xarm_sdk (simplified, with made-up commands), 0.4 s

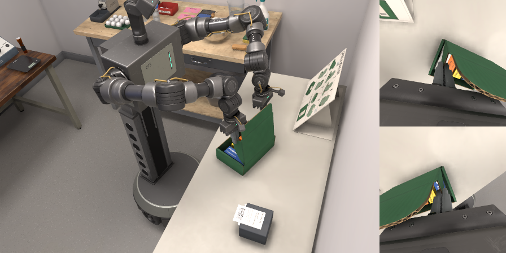R 574 -45 200, 13 -2 -99, -29 -96 -2, 2. L 600 163 198, 14 -1 -99, 4 -100 2, 2. Base. Camera 1085 -848 1292, -48 50 -72, 79 61 -11
right.set_servo_cartesian([574.0, -44.7, 199.7, -179.1, -7.6, -17.3])
right.set_gripper_position(14)
left.set_servo_cartesian([600.4, 162.6, 198.0, 179.0, -7.8, 2.7])
left.set_gripper_position(14)
base.move(0.0, 0.0, 0.0)

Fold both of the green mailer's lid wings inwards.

right.set_servo_cartesian([539.9, -39.5, 172.9, -175.9, -23.0, -18.1])
right.set_gripper_position(1)
left.set_servo_cartesian([566.7, 167.9, 174.0, 175.5, -23.3, 3.5])
left.set_gripper_position(2)
